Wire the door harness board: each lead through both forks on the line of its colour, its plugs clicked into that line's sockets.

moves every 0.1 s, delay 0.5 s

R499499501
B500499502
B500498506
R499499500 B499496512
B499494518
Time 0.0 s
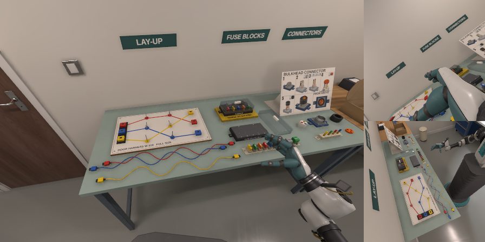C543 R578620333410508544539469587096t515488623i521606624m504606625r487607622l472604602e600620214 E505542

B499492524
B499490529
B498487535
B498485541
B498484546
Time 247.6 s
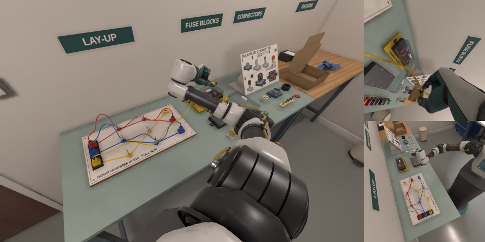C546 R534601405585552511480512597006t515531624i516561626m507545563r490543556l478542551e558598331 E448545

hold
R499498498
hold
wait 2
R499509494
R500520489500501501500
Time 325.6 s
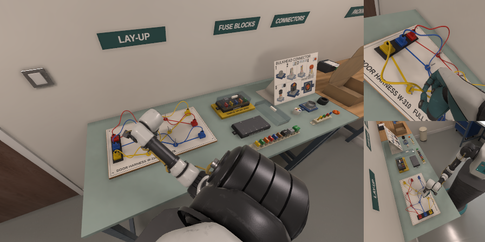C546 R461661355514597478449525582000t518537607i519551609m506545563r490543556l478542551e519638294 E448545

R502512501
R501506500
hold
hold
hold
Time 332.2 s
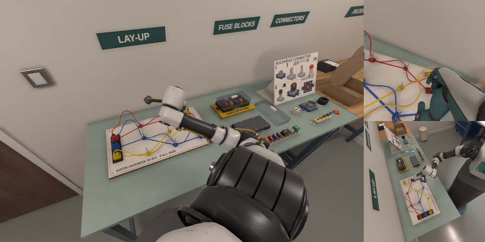C546 R490634379500600500504500600030t516516607i516578608m506544574r490540566l478539559e557613320 E448545

hold
R495501498499495500500t500502500i500497500
R492504495499489499500t501512500i501489500
R487507492498481499500t502510500i501491500
R483510490497476499500t501502499i501498499m500500499r500500499
R481511489497473500500t500498499i500497500m499500500r500499500
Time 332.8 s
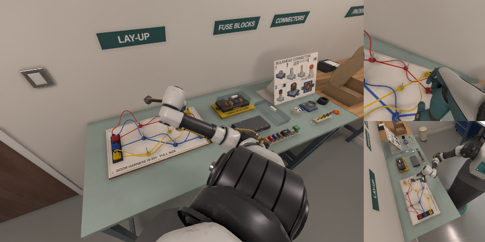C546 R490634379500600500504500600030t516516607i516578608m506544574r490540566l478539559e557613320 E448545

R480512488498472501500t500498499i500497500m500500501r500499500
R481512487499473502500t500502500m500500501r500500501
R481513486500473503500t500504500r500501500
R481515486501473504500t500503500
R481518486502474504500i500497499m500500499r500500499
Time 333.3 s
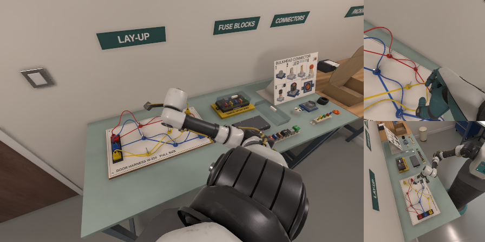C546 R485638376502600497477503597018t517524607i517570607m506544574r490540566l478539559e560611320 E448545

R487528491502483503500t500501500i500499500r500499500
R493537495501492502500t500501499i500498499r500500499
R497536498t501501500i500501500m500500501r500500501
R498526498500499500500
R499514499t500500501
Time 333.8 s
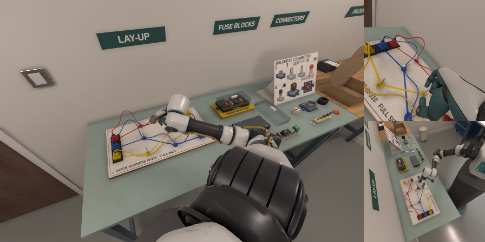C546 R476645370499600497435502576014t517526606i517567608m506543575r490540566l478539559e565609319 E448545

hold
hold
Rr500500499
hold
R498501499
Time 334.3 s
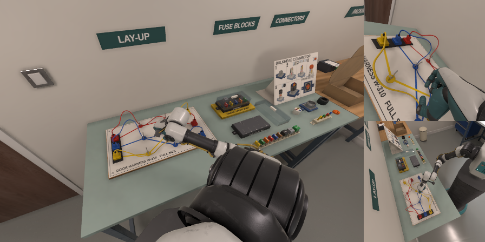C546 R474660368497600498426500567012t518528606i518566607m506543575r490540567l478539559e560621309 E448545

R497507498
R495515496
R494522495
R495525495
R497524496
R498518498
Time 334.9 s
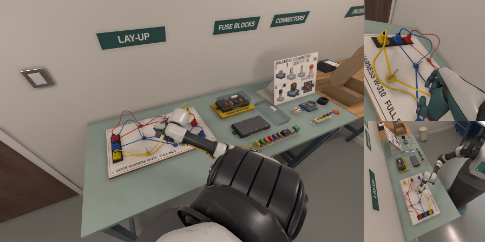C546 R473661368498600498426500567012t517528607i517566607m506543575r490540566l478539559e559622308 E448545

R499511499
R499505500
hold
hold
hold
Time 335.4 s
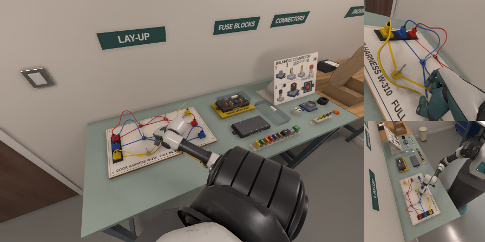C546 R472673366498600498426500567012t517528607i517566607m506543575r490540566l478539559e553630300 E448545

Rt500505500i500495501
hold
Ri500495500
Ri501494500
Rt500501500i501494500
Rt501502500i501494500
Rt500503500i500494500
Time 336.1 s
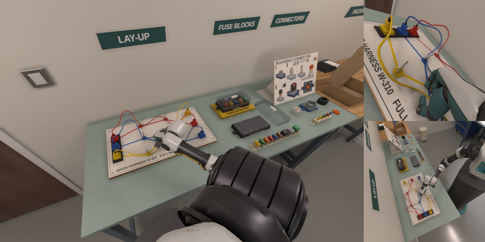C546 R472675366498600498426500567011t517529607i517566608m506543575r490540566l478539559e551631299 E448545

Rt500503499i500494499
Rt500503499
Rt500503500
Rt500503500i500498499
Rt500504500i501496499
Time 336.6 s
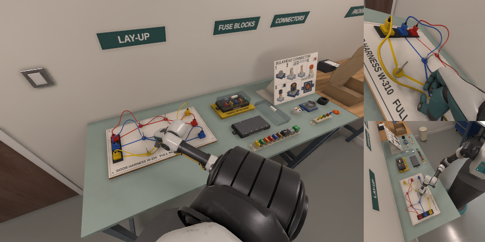C546 R472675366498600498426500567001t517533607i519556608m506543575r490540566l478539559e551631299 E448545

Rt500504500
Rt500501500i500499499
R499500499t500504498i500496497m500500499r500500499
Rt500507496i501493495m500500497r500500497l501501498
R499497499t501508496i502492495
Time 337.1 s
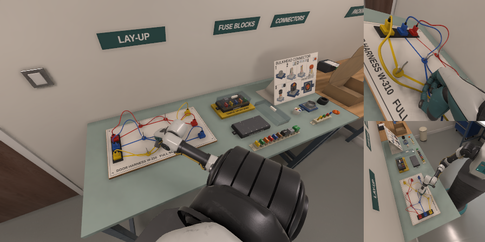C546 R472675366497600498426500567000t518538606i519552608m506543575r490540566l478539559e551631299 E448545

R499493499m500500497r500500497l501501497
R499484500m500500497r500500497
R499475501m500500497r500500497l500500498
R498467501500499500500m500500497r500500497l500500498
R497465500m500500497l500500498
R490470494500498500500m500500497r500501497l500501498
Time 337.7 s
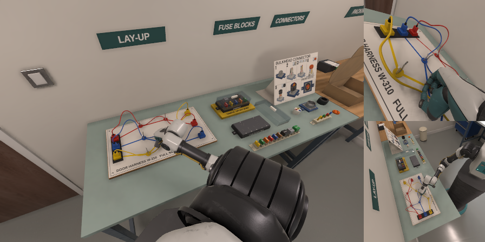C546 R472674366498600498426500567000t517538607i519551609m506543572r490540563l479540557e552631299 E448545

R482479486500498500500m500500497l500501498
R474488480500498500500m500500497l500501498
R473495478500498500500r500501499l500501498
R477499481m500501498
R483500485r499501499
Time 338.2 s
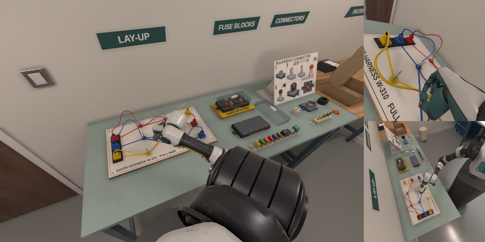C546 R471661367498600498425499567000t518538607i519551609m506544567r490540559l479540554e555626305 E448545

R491499492500499500500m500501499r499501499
Rr500501499
Rr500501499
R499499499
hold
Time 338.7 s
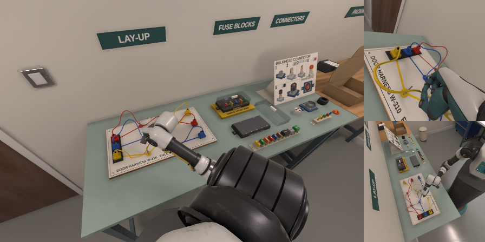C546 R460658358497600498423499564000t517538607i519551609m506544563r490542557l478542551e541635298 E448545

hold
hold
hold
R498499496
R495500492
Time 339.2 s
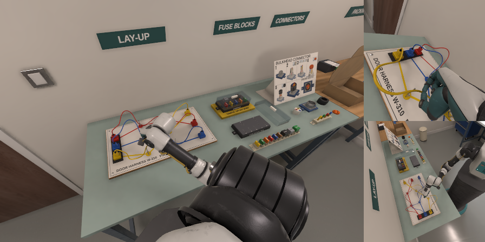C546 R459658356497600498423499564000t517538607i519551609m507545563r490543556l478542551e537637295 E448545

R491500487
R488500485
R489500486
R492501489
R496500493
hold
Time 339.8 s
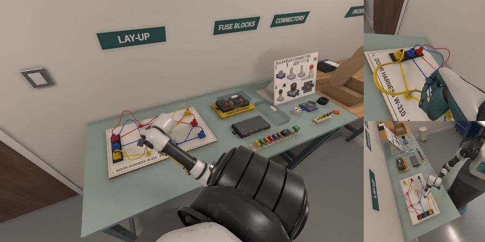C546 R458658355497600498423499564000t517538607i519551609m507545563r490543556l478542551e536637294 E448545

hold
hold
hold
R498499498
R497499496
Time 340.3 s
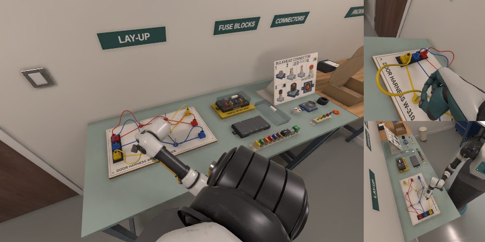C546 R454659350497600498423499564000t518538607i519551609m507545563r490543556l478542551e529641287 E448545

R496499494
R495499494
R495499494
R496499494
R496499494
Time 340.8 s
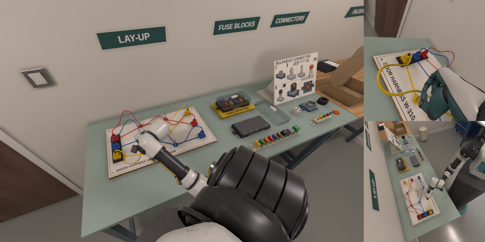C546 R454659350497600498423499564000t518538607i519551609m507545563r490543556l478542551e529641286 E448545

R496499494
R496499494
R496499494
R496499494
R495499494
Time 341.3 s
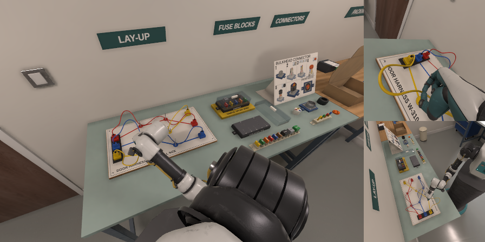C546 R452659347497600498423499564000t518538607i519551609m507545563r490543556l478542551e525642283 E448545

R495499494i502492494
R496499494
R496499494
hold
hold
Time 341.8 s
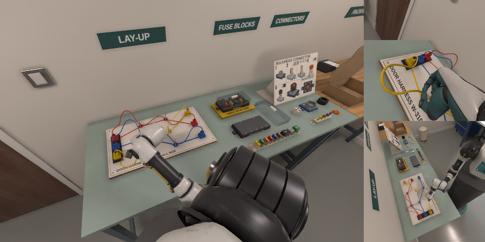C546 R450659345497600498423499564000t518538607i519551609m507545563r490543556l478542551e522642279 E448545

hold
R505497506500505500500
R512496514500510500500
R521497523500517500500
R526500528500520500500
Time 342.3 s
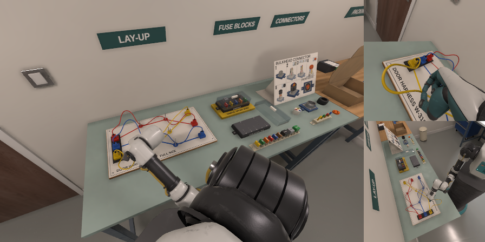C546 R449659343497600498423499564000t517538607i519551609m507545563r490543556l478542551e519643276 E448545

R523503525500518499500
R516504518500513499500
R508502509
hold
hold
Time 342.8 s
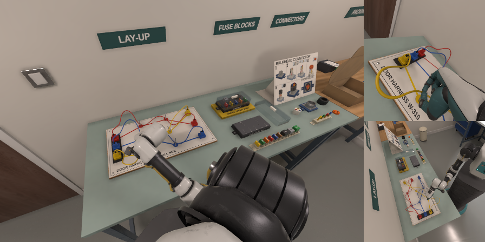C546 R455659349497600498434499575000t517538607i519551609m507545563r490543556l478542551e523642280 E448545

hold
R497502501
R495507502
R495514502
R497519500
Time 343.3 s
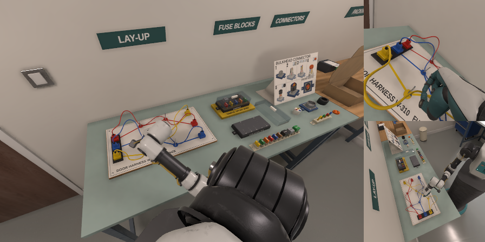C546 R461660356497600498446500584000t517538607i519551609m507545563r490543556l478542551e530641286 E448545

R500522499
R502522499
R503518500
R502513499
R501506499
